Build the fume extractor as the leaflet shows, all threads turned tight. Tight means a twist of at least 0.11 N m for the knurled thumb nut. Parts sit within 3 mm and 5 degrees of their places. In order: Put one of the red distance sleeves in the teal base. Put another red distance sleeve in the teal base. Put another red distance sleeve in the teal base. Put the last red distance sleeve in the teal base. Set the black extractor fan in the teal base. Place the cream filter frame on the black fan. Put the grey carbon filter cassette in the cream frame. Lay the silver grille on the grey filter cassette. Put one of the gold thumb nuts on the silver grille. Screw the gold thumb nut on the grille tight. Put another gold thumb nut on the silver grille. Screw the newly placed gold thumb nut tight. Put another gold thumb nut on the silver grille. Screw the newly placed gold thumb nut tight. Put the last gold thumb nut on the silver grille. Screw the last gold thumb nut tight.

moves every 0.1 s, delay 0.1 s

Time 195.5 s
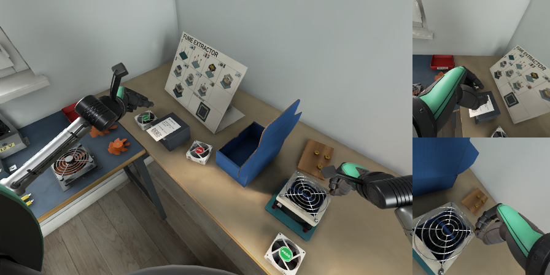C548 R588632316500600500550500587003t515538624i523557625m507556624r490540566l479539559e585598210 L451601376557564551567499426007t515469624i515437625m507456574r490460566l479461560e395584262 E515548

R498506500499564500500e457513547
R497505500499553500500e473504543
R497506500499530500500e488500524
R498506499e495500508
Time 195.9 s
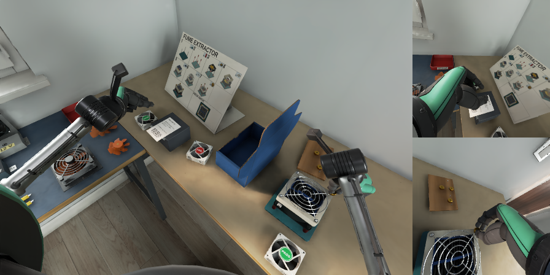C548 R589632316500600500598500521004t515538624i523557625m506556625r490540566l479539559e568604227 L451602376557564551567499426007t515469624i515437625m507456574r490460566l479461560e395584262 E515548

hold
hold
hold
hold
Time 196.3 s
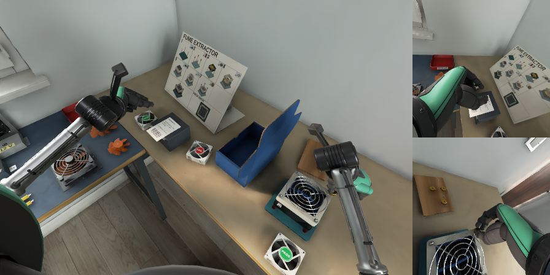C548 R588632316500600500599500512004t515538624i523557625m506557625r490540566l479539559e567604230 L451601376557564551567499426007t515469624i515437625m507456574r490460566l479461560e395584262 E515548

R498501499
R498497499500496501500
R499495499500476501500
R501495499500453501500
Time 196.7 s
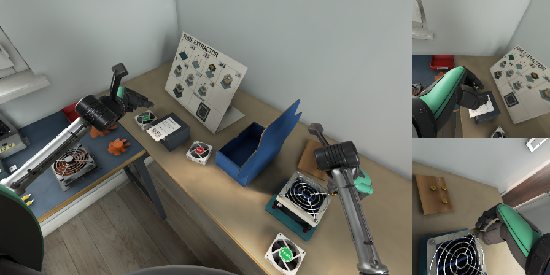C548 R588631315500600499599500514005t515538624i523557625m506558627r490540566l479539559e567604229 L451602376557564551567499426007t515469624i515437625m507456574r490460566l479461560e394584262 E515548

R501496498500440500500m500498498e548485454
R501497498501437500500e554476456
R500498498501437501500
R500499499501437501500
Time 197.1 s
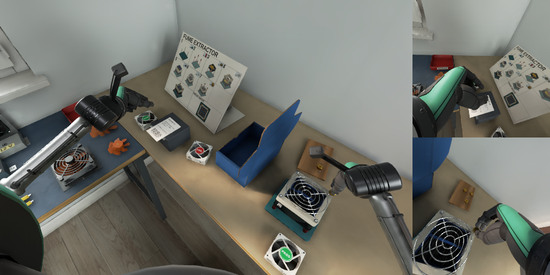C548 R588630315500600499562501578004t515538624i523557625m507557626r490540566l479539559e584599213 L451601376557564551567499426007t515469624i515437625m507456574r490460566l479461560e394584262 E515548

R500499500501438501500
R502499501500440501500e544461505
R503498501500442501500
R502498501500442502500e517484527
